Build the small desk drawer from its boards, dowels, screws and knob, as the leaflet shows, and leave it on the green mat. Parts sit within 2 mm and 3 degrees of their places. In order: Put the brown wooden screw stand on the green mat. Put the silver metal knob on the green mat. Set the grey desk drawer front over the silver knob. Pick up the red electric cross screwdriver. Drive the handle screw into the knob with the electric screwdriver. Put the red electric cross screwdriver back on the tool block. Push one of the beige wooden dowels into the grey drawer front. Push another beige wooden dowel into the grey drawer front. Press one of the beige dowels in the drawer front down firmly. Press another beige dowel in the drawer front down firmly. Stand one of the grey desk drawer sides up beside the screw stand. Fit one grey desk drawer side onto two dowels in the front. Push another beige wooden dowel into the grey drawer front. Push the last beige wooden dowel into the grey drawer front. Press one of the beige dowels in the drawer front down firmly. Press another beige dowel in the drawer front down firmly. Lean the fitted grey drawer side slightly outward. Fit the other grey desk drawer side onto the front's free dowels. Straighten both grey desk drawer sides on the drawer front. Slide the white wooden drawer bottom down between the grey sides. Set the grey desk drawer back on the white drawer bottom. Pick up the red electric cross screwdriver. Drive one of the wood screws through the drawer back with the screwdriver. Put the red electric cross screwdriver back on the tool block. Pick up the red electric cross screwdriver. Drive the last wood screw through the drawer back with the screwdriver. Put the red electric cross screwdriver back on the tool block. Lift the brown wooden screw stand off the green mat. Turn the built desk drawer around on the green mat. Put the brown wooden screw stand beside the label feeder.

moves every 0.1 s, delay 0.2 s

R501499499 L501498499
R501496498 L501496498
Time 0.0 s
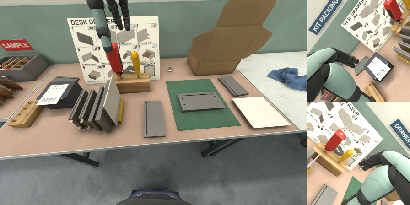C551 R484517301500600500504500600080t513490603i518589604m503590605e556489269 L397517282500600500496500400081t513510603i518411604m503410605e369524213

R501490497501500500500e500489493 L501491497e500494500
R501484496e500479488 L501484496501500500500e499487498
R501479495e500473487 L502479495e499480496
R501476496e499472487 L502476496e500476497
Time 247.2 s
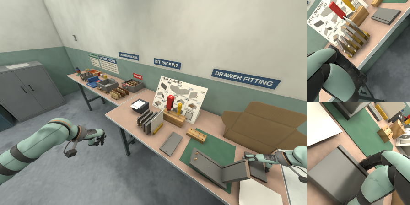C536 R641657313500600500415500553080t513489603i518585605m503585605e628585245 L436617323500600500433500426000t518463567i514460605m505463563e374588251

Rm500494501
hold
Rm500495500
Rt500518504i500488502m500494500
Rt501538503i499475502m500487500
Rt502553497i499466499m501481499
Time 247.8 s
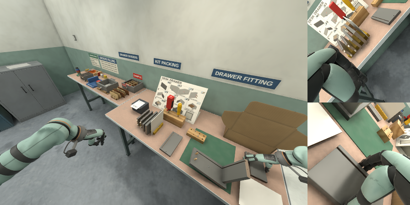C536 R641657313500600500415499553080t513489603i518585605m503582605e628585245 L436617323500600500433500426000t518463567i514460605m505463563e374588251

hold
Rt502552495i500465496m501478497
hold
hold
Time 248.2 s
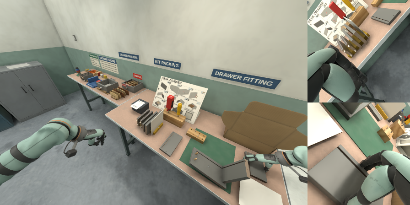C536 R641657313500600500415500553074t513494605i517581606m503581605e628585245 L436617323500600500433500426000t518463567i514460605m505463563e374588251

hold
Li500499500
Lt499500508i499489503m500499504
Lt497511527i498465502m499490520
Lt497534535i501441492m498461534
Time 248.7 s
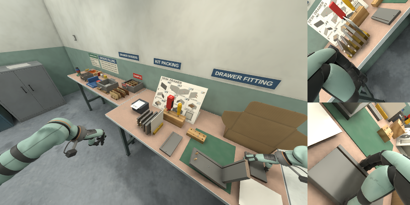C536 R641657313500600500415500553074t513493604i518580606m504581605e628585245 L436617323500600500433500426000t518463568i514459605m505463563e374588251

Lt497558520i504444483m498435524
Lt496556498i503461482m499437506
Lt498537487i503483489m500461493
Lt499518488i502493493
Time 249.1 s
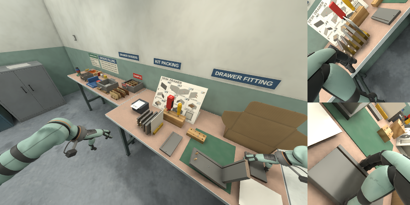C536 R641657313500600500415500553074t513493604i518580606m504581605e628585245 L436617323500600500433500426081t514504603i515401600m503415599e374588251

Rt503552496i499467497 Li502496495
Lt501503497
hold
R499498499 L501497500t500498502i500506504m500502502
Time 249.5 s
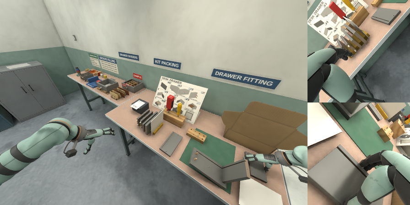C536 R641657313500600500415500553074t513493604i518580606m504581605e628585245 L436617323500600500433500426081t512531589i518391591m503390591e374588251

R498489500500501501500 L508491502502503497500t500492507i500512509m500508507
R493479502500502502500e507485495 L516483506503507495500t500489509i500513509m500511509
R480473508498504504500 L525474510505510492500t500490507i500513508m500512508
R467471514497506506500 L531468512506512490500t500493504i500512507m500512508
